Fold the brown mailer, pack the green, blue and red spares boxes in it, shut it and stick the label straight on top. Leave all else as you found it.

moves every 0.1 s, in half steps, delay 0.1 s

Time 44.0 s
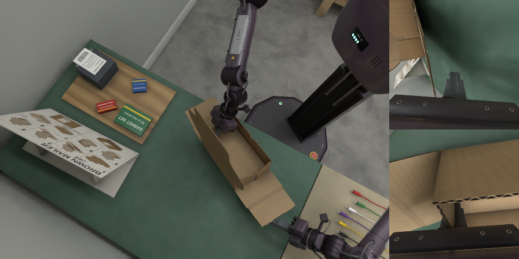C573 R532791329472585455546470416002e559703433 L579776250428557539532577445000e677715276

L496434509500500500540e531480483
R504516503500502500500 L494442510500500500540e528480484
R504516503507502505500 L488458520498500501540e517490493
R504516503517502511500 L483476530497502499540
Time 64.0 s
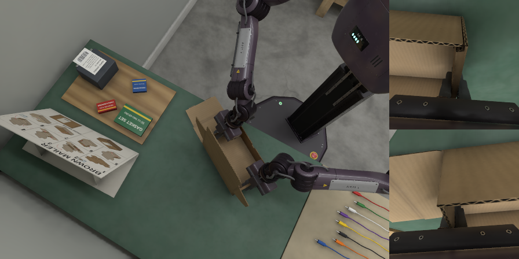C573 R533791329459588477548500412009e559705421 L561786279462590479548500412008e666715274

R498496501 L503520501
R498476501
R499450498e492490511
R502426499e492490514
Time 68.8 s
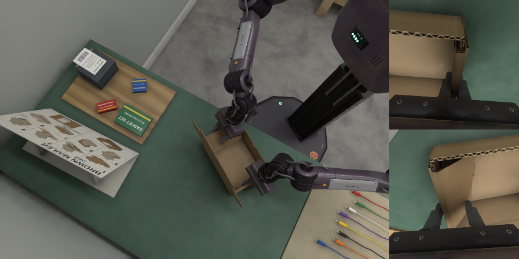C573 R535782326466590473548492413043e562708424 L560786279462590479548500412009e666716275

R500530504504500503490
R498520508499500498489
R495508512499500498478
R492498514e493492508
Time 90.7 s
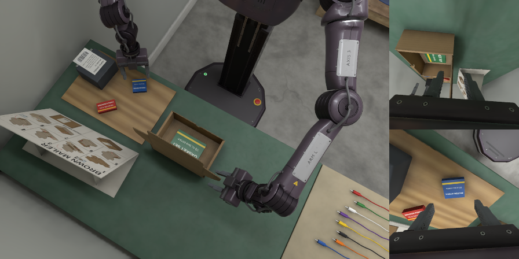C573 R454771386502597474599500510080e436667468 L528756283439571536450500414040e604680320

R502536499
R503554498
R504562500
R504556500
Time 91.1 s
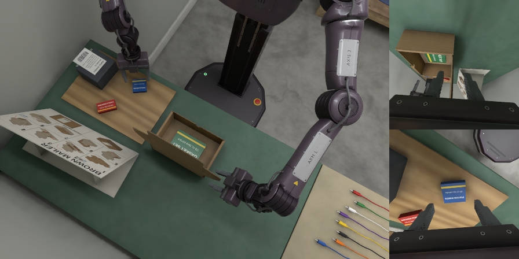C573 R454779385502597475599500510080e436671465 L528756283439571535450500414040e604680320

R503544501500498500497
R503528501e499512482
R501516502498500501497 L503498505
R500506500
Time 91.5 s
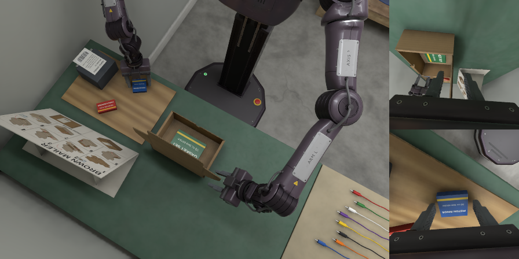C573 R455789385503597475599500511074e437676461 L528756283439571535450500414040e605680320

R504502503500500500500
hold
R501498502500500500497
hold
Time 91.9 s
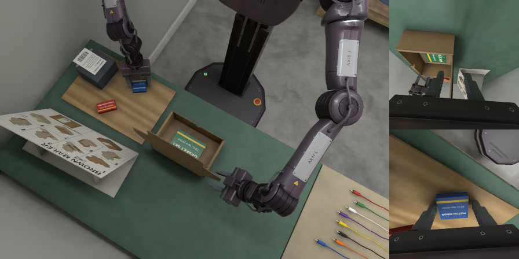C573 R455790385503597474599500511071e437676461 L528756283439571535450500414040e605680320

R501498502500500500497
hold
R503498501500500500497
hold
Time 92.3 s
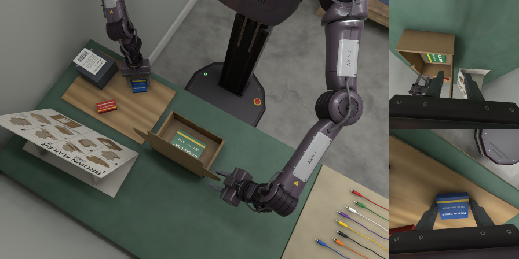C573 R455790385503597474599500511065e437676461 L528756283439571536450500414040e605680320

R502500499500500500497
hold
R501498502500500500497
hold
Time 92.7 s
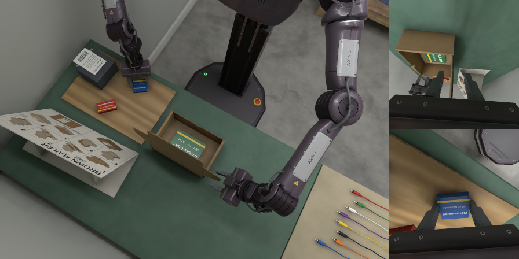C573 R455790385503597475599500511059e437676461 L528756283439571536450500414040e605680320

R501494502500500500497
R501476502
R501454502
R501428502
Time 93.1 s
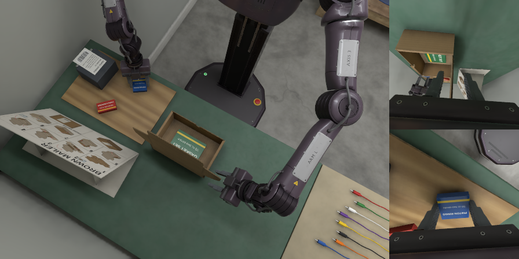C573 R455788385503597475599500511057e437675462 L528756283439571536450500414040e605680320

R503418501
R501446502
R501482502
hold
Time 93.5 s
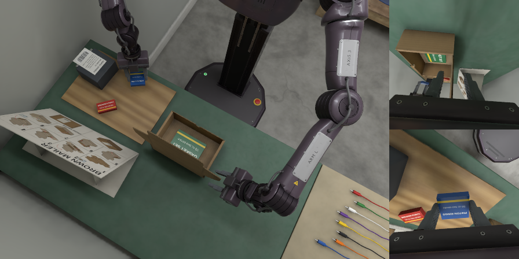C573 R455774385503597474599500511057e436669466 L528756283439571535450500414040e605680320

hold
hold
hold
R503498501
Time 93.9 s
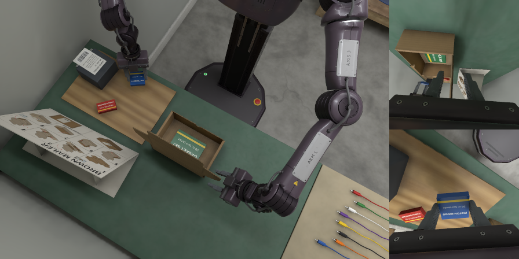C573 R455774385503597475599500511057e436669466 L528756283439571536450500414040e605680320

hold
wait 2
R532486464498510501500
R563474428498520501500
R578472413500522500500e497540401
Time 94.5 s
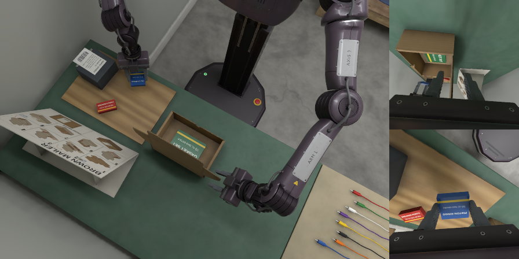C573 R457773382502597474600500508057e436670464 L528756284439571535450500414040e605680320

R578476413500522500500
R574480415500522500500
R574488420500522500500
R573492421500522500500
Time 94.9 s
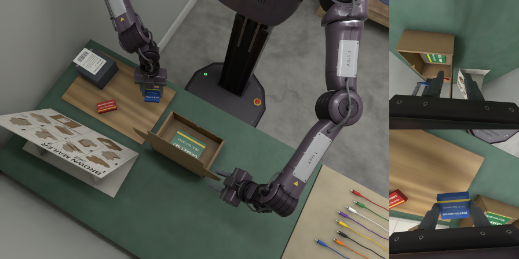C573 R473768363498597474600500491057e437679442 L528757283439571536450500414040e605680320

R574496422500522500500e545530388
R574498422500522500500e553524390
R572500423500522500500e562522397
R571500422500522500500e572518403
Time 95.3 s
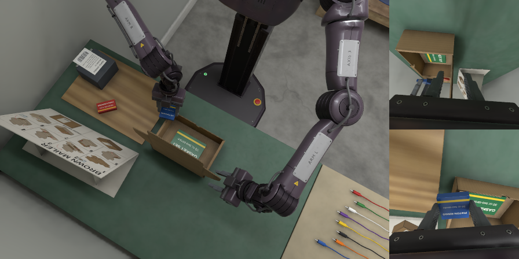C573 R489767345493597475597500474057e446686418 L528756283439571535450500414040e605680320

R571500422498520501500e579512408
R572500423498520501500
R569504427500520500500
R557514438499518498500
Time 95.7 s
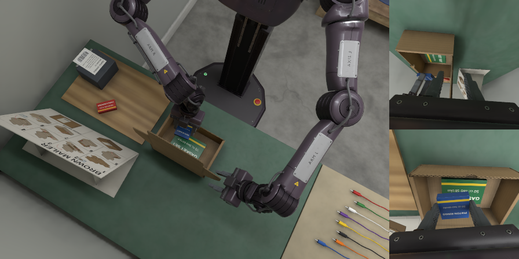C573 R504768327489597477591501459057e463689398 L528757283439571536450500414040e605680320

R543532453497514499500
R521554472
R507568487498502501500
R497566499
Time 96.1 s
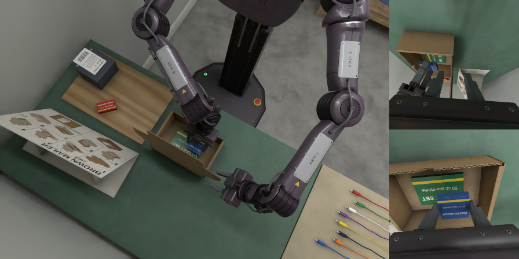C573 R514775316487597478587500450057e478691389 L528757283439571536450500414040e605680320

R497554502
R497536504e514504497
R499520503499500498512
R499506503
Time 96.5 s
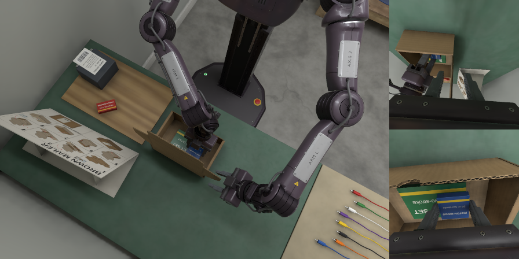C573 R514788315486597478586501450057e482695389 L528757283439571536450500414040e605680320

hold
hold
R499496503
R500476504
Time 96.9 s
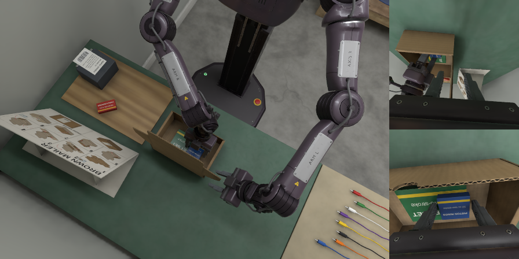C573 R514789315487597478586500449069e482695389 L528757283439571536450500414040e605680320

R500450504
R495428507501498502500
R487420514503496501526
R464436527504490500500
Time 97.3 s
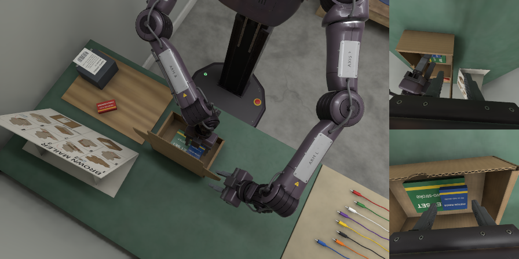C573 R514779315487597478587500450069e479692390 L528757283439571536450500414040e605680320

R436460542506484499500e435480527
R415480552506478499500e423482543
R404490558508474498500e423482552
R403494561509474500500
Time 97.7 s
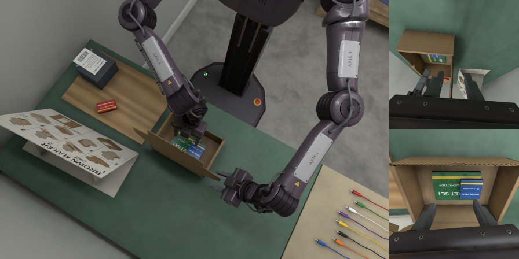C573 R502769323490597480592501460080e465688396 L528757283439571536450500414040e605680320

R402492559509476500500
R404492558509476500500
R404494558509474500500
R402496554509474500500
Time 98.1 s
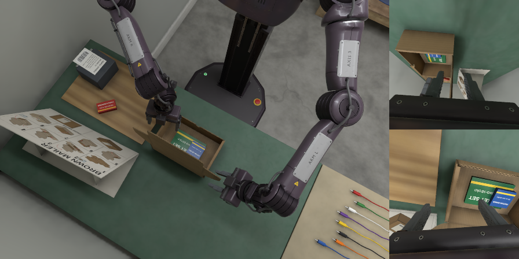C573 R480768336494599485598503479095e450684410 L528757283439571536450500414040e605680320

R399498554509474500500
R397502550509476500500e470474542
R398506547509476500500e477474533
R398508543508474498500
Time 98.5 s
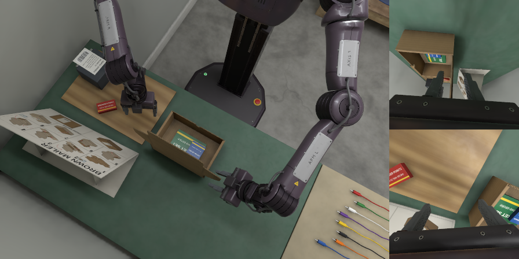C573 R459768347497599490600503498095e441679423 L528757283439571536450500414040e605680320

R397510541508474498500
R397510541509476500500
R401510539507476501500
R420508533507480501500
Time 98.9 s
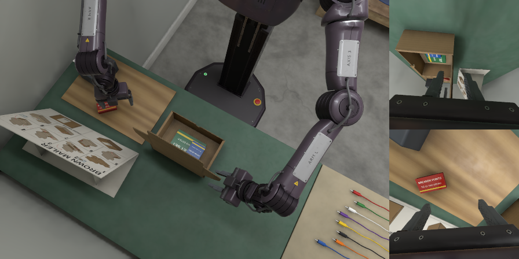C573 R436770356500600496598501518095e438675428 L528756283439571535450500414040e605680320

R442506523505486502500
R472502511503492501500
hold
hold
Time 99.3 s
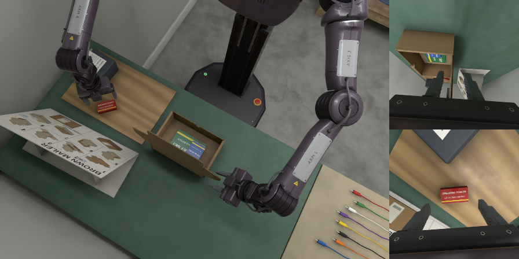C573 R422772361500600500596500529095e438674428 L528757283439571535450500414040e605680320

hold
R504516503500500500497
R504536503
R504554500
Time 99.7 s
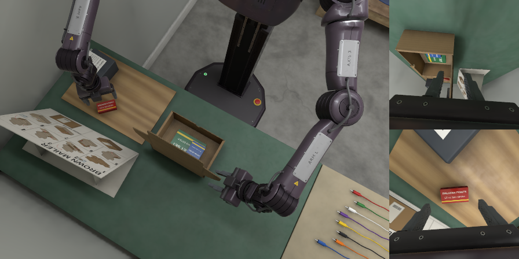C573 R422773361500600500596500529095e438675427 L528756283439571535450500414040e605680320

R506560499
R506556499498500501497
R504544503
R502530503
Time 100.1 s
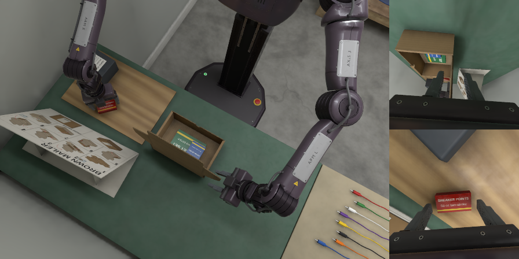C573 R423786360500600500596500529089e442681423 L528757283439571536450500414040e605680320

R502518503
hold
hold
R501498502500500500497
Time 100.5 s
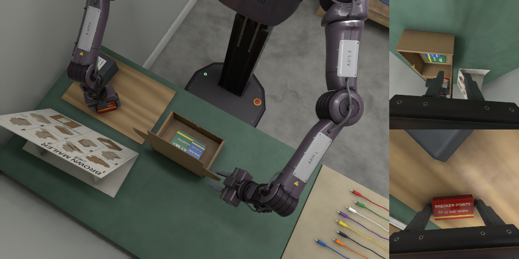C573 R423791361500600500596500529089e443683422 L528756283439571535450500414040e605680320

hold
hold
hold
hold
